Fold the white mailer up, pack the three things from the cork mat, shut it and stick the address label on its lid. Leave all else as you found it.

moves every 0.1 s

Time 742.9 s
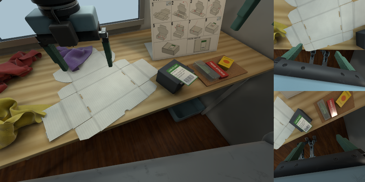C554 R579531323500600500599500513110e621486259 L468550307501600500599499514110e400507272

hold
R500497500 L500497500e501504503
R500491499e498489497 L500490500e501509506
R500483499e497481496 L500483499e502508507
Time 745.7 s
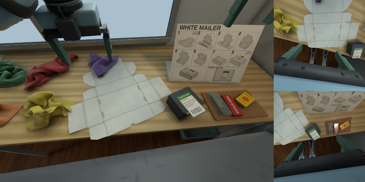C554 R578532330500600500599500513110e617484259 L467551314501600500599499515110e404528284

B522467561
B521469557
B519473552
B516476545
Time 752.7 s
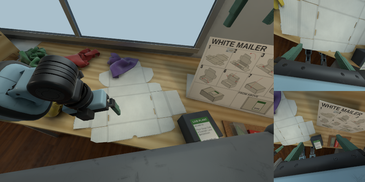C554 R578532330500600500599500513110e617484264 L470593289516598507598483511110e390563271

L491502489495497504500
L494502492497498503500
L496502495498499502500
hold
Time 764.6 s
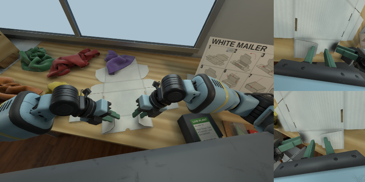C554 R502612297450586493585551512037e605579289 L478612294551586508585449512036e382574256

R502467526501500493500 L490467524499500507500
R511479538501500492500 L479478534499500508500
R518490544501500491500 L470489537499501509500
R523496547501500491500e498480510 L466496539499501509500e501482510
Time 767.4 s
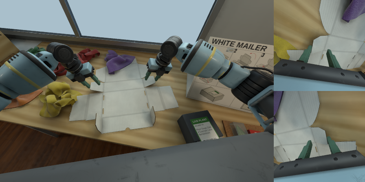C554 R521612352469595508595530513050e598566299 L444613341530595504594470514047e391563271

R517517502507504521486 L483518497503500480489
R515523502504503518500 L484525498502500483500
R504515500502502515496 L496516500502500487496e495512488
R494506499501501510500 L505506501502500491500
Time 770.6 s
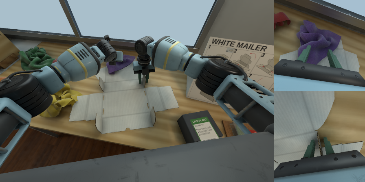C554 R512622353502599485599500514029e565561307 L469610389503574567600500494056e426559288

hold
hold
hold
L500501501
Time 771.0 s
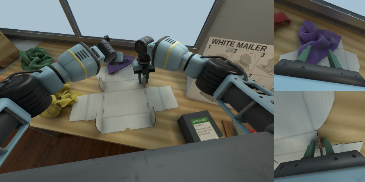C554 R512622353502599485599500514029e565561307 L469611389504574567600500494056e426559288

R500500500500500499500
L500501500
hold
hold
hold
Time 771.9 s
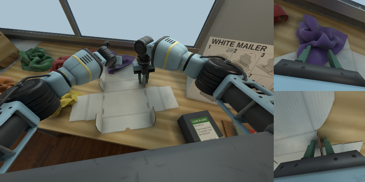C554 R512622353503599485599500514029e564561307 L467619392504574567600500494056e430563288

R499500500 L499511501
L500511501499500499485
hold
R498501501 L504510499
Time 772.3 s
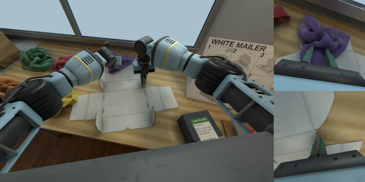C554 R512622354503599485599499514002e564561308 L466620393502573568600502495039e432564289

hold
hold
hold
L504510499498501497485
hold
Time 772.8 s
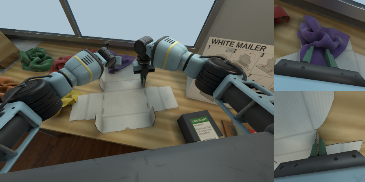C554 R512622354503599485599499513002e564561308 L466620393502573568600502495038e431564289

hold
hold
hold
hold
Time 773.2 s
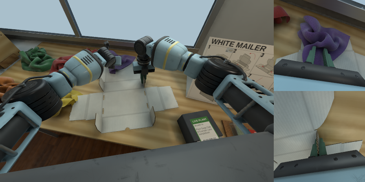C554 R512622353503599485599499513002e564561308 L466620393502573568600502495025e431564289

L505510499
hold
L505510499498500498490
L505510499498500498490
L505510498498501498492
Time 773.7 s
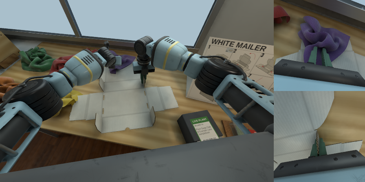C554 R512622353503599485599499513002e564561308 L466620393502573568600502495016e431564289

hold
hold
hold
L504510498498500498495
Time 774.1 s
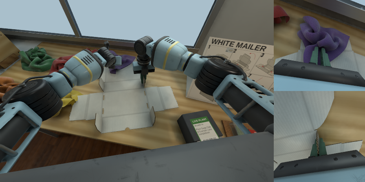C554 R512622353503599485599499513002e564561307 L466620393503573568600501495010e431564289

L504510498498500499495
hold
L502510498498501499500
hold
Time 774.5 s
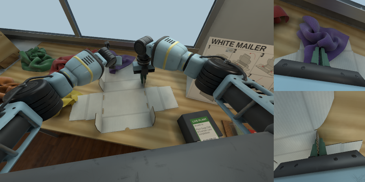C554 R512622353503599485599499513002e564561307 L467620393503573568600501495006e431564288

hold
L502505498
L503497497
L504489496
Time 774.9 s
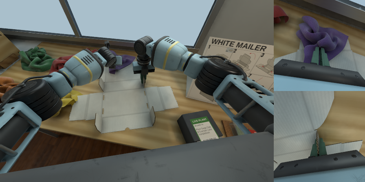C554 R512622353503599485599499513002e564560307 L467619392503574568600501495006e431564288

L504482496499500499490e491489502
L503483498
L502491499
hold
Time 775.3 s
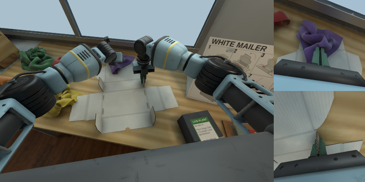C554 R511622353503599485599500514002e564560307 L469613391504574567600500495004e428560289

hold
hold
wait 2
R494501492 L501500500
R488500484 L502499499
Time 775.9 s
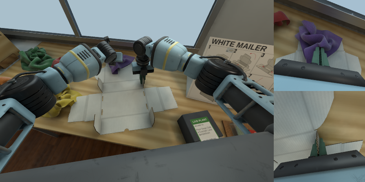C554 R510622351503599485599500514002e564561307 L469613391504574567600500495004e428560289

R483500476 L503499499
R481500472 L502499499
R483500468 L503499499
R488500466 L503499499
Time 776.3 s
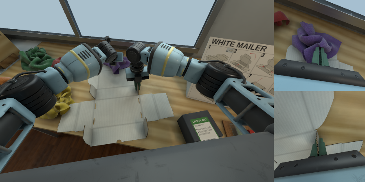C554 R502622339503599485599499514002e566564306 L470612391504574567600500495004e428560289

R496500464e516506498 L503499499
R503500462e521505497 L503499499
R506500461e521506496 L503499499
R506500462 L503499499
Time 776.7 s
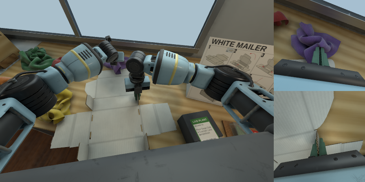C554 R503622322502599485599500513002e574566305 L471612390504574567600500495004e429560289

R506501466 L502500499
R505500473 L502499499
R503500484
hold
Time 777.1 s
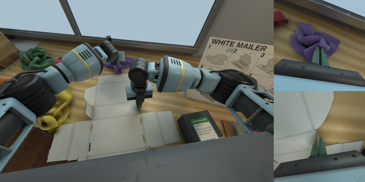C554 R505622313502599485599500514002e579569303 L472611390504574567600500495004e429560289

hold
hold
hold
hold
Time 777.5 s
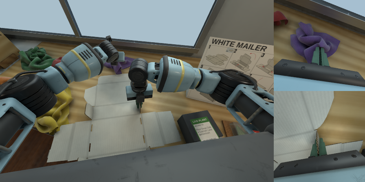C554 R505622313502599485599500514002e579569303 L472611390504574567600500495004e429560289

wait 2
L501502500
L504511500
L506521501
L506523501
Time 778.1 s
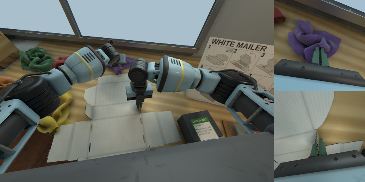C554 R505622313502599485599500514002e579569303 L473616390504574567600500495004e432562289

L503518501500500500532
L501510500
hold
hold
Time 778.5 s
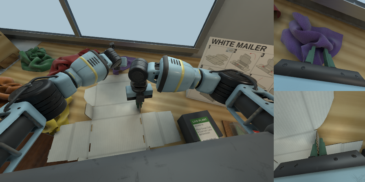C554 R505622313502599485599500514002e579569303 L474621391504574567600500495035e434564288

hold
hold
L499499499500500500504
L498485494
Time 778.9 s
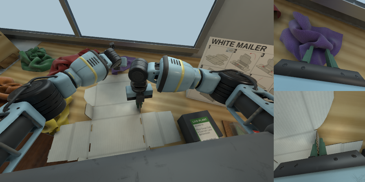C554 R505622313502599485599500514002e579569303 L474620390504574567600500494040e434564288

L496469488498500500495e475483502
L493458479490497500496
L491456470480494500500
L491458464475494500500
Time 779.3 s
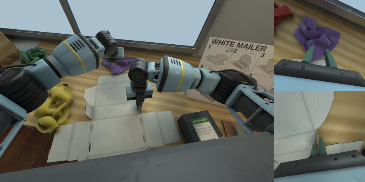C554 R505622313502599485599500514002e579569303 L471602380500585552600499501036e425555289

L490464461472494499500
L490476457468495498500
R500500500501500500500 L491486452465496498500
R500499499507500501500 L490494449462496497497
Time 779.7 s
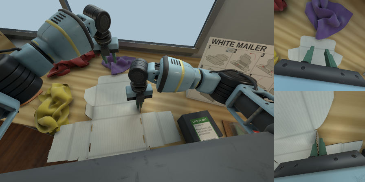C554 R505622313502599486599500514002e579569303 L466593361500600508600499508035e426546291

R500497499514500502500 L490498449462497496500
R500496498515499503500 L493499457468498497500
R500497498513499502500 L495500467475498498500
R500497498512500502500 L495500472478498498500e511499501
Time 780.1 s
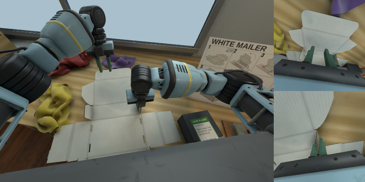C554 R505620312499600506599500514002e582568303 L463593344505594465599499513033e431546292

R500497499513500502500e505496501 L495501475481498498500e508494501
R501496498516500502500 L497499485488499499500e505493500
R501496500517500502500
R499497509514500502500 L500500499
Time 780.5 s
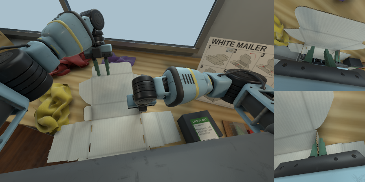C554 R505618312496596527599500514002e584567303 L462593339507587452599500514033e434544292

R497498522509500501500
R495499531506500501500
R494499536506500501500
R494498538507500501500e495494503
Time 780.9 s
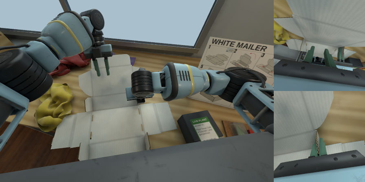C554 R503617325495594534599500514002e583566303 L462593339507587452599500514033e434544292

R496498539507500501500e496492503
R502499537506500501500e502494502
R509500535507501501500e508496500
R518499533507501501500
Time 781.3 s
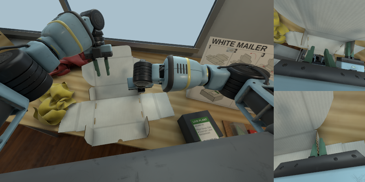C554 R505617340494591542599500514002e583563304 L462593339507587452599500514033e434544292

R523498530507500501500
R525499522507500502500
R525499515507500501500
R525500507506500500500
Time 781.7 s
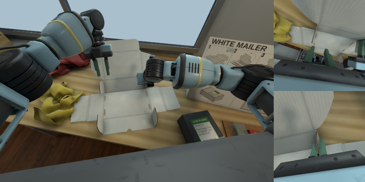C554 R515616349493587549599500514002e593562302 L462593339507587452599500514033e434544292

R523500501505499500500
R515500499504499500500
hold
hold
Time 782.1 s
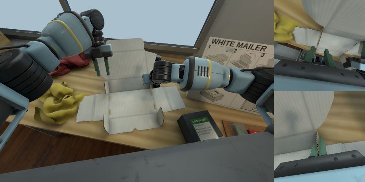C554 R521616349493585552599500514002e599562299 L462593339507587452599500514033e434544292

R499501500501500500500
hold
L500503498
L501518490e482510497
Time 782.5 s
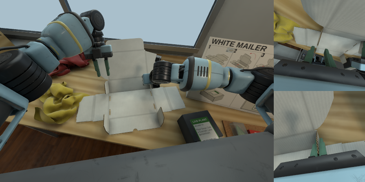C554 R521616349493585552599500514002e599562299 L462594338507588452599500514033e433544292

Re500497501 L502535481e471518494
L502542477e472523492
R500500500503500500500 L503539478500500500491e479523492
R501499498510500501500 L504532482e486519493
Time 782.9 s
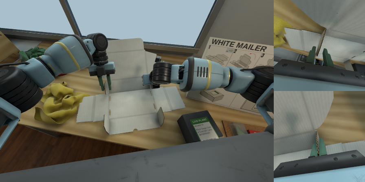C554 R521616349492584554599500514002e599562300 L463611329506588452599500514024e422553289

R502497496517500502500 L504524487499499500475e492514495
R501497497514500502500 L503513494
L501504499500500499500
hold
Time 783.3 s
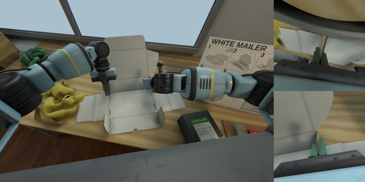C554 R521615348491575565599500514002e601564298 L464616326507588452599500514002e420557288

R499500500502500501524
L501500500
hold
hold
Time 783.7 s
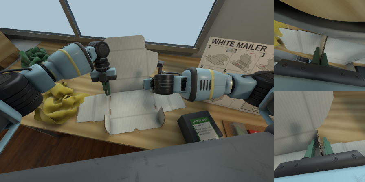C554 R521615347491574566599500514026e602564297 L464616326507587451599500514002e420557288

R501497498
R503483486
R504470472 L500502500503500500500
R506474464501500500500e509490498 L500505498511500502500
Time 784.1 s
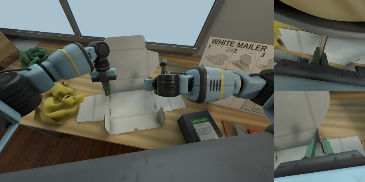C554 R522607339490574567599501514026e604562297 L464616326506588454599500514002e420557288

R507485460502500500500 L500508495519499503500
R507494458504500500500 L500511494524500504500
R507501455506500500500 L500514493528500504500
R508509455508500501500e500518492 L500517493531500505500
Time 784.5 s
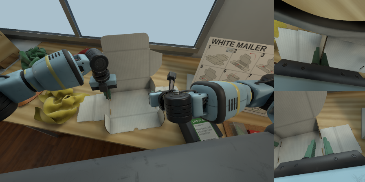C554 R525605320489569572599500514026e607564295 L465620324501600492599500514002e405557282

R507517458510500501500e497523492 L500519494532500505500
R505523464510501501500e494528491 L500517495527500504500
R503528471509501501500e493530489 L500513496513500502500
R502525479507500501500e495524490 L500509498502500500500
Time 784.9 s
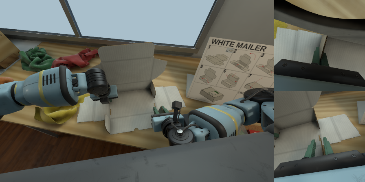C554 R527616306489558581599500514026e605576291 L465623323496597524599500514002e398558278

R501514489
R500504498501500500500
hold
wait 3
R499500502
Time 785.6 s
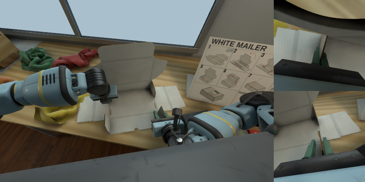C554 R527617304488556582599500514026e604579289 L465623323496597524599500515002e398558278

hold
hold
hold
R500504508500499500494
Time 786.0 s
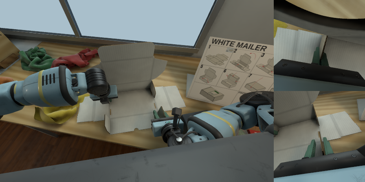C554 R527617304488556582599500514026e604579289 L465623323496597524599500515002e398558278

R500508515500498500486
R500507513
R500504507
hold
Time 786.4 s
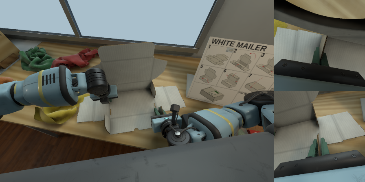C554 R527620309487556582599500516012e606577289 L465623323496597524599500515002e398558278

hold
R500500501500500500488
hold
R500501502499500500500
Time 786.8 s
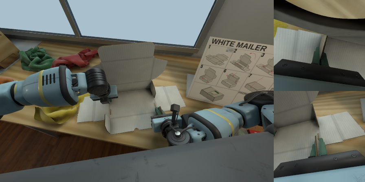C554 R527620309487556582599500516002e607577289 L465623323496597524599500515002e398558278

R500503502492500499500
R500504503485500497500e502487506
R500505503482500497500e501484507
R500505503482500497500
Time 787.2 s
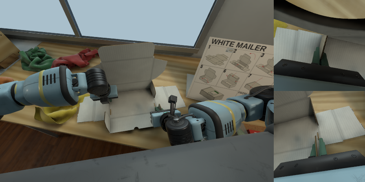C554 R527620310489570571599500515002e607573291 L465623323496597524599500515002e398558278

R500506503481500497500
R500506502481500496500
R500507502481499496500
R500507502482500497518
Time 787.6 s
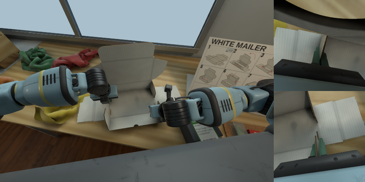C554 R527622311493588547599500516004e608568293 L465623323496597524599500515002e398558278

R500507502487500498500e499492504
R499505505
R498503511502500500500
R497501519507500501500
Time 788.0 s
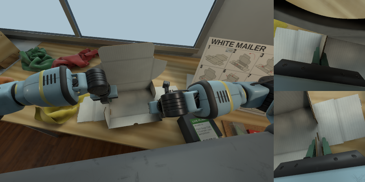C554 R526622313493590543599500516020e607566294 L465623323496597524599500515002e398558278

R497500522508500502500
R497500523506500501500
R497502524
R496504523
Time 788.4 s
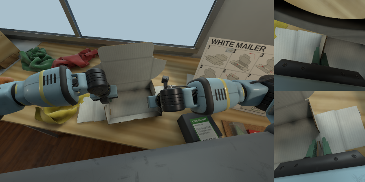C554 R525620321492587549599500516020e607565295 L465623323496597524599500516002e398558278

R497507522
R497509521e496499503
R498510519502500500500e496500503
R498510517503500500500e498503501
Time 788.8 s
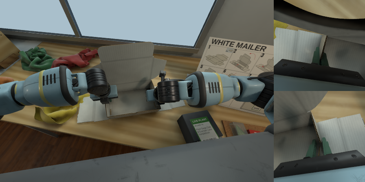C554 R524621329492587549599500516020e605564296 L465623323496597524599500515002e398558278

R499510513e497504500
R499510510
hold
hold
